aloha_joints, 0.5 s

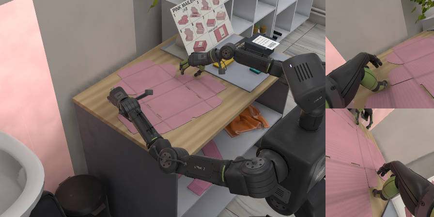R joints 69 38 -59 63 83 -39 -37, 713 -237 26, 44 3 -90, 65 68 34, 51, tips 14 14 124, 24 80 125, 6 81 125, -10 40 66, -22 39 60. L joints 66 12 -36 42 50 -35 5, 785 121 29, 38 -35 -86, -90 9 -44, 51, tips 15 -14 124, 24 -80 125, 6 -81 125, -10 -40 66, -21 -39 59. Torso joints 250. Base. Camera -306 955 1175, 53 -53 -66, -71 -70 -1
[1.154, 0.201, -0.635, 0.729, 0.870, -0.610, 0.082, 0.53, 0.015, -0.014, 0.124, 0.024, -0.080, 0.125, 0.006, -0.081, 0.125, -0.010, -0.040, 0.066, -0.021, -0.039, 0.059, 1.196, 0.666, -1.030, 1.100, 1.449, -0.689, -0.647, 0.53, 0.014, 0.014, 0.124, 0.024, 0.080, 0.125, 0.006, 0.081, 0.125, -0.010, 0.040, 0.066, -0.022, 0.039, 0.060, 0.250, 0.000, 0.000, 0.000]

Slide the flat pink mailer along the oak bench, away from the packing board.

[1.127, 0.215, -0.639, 0.790, 0.830, -0.627, 0.134, 0.56, 0.015, -0.012, 0.124, 0.024, -0.080, 0.125, 0.006, -0.081, 0.125, -0.010, -0.040, 0.066, -0.020, -0.039, 0.059, 1.187, 0.668, -1.040, 1.127, 1.422, -0.679, -0.609, 0.56, 0.016, 0.012, 0.125, 0.023, 0.080, 0.125, 0.006, 0.081, 0.125, -0.010, 0.040, 0.065, -0.022, 0.039, 0.060, 0.250, 0.000, 0.000, 0.000]
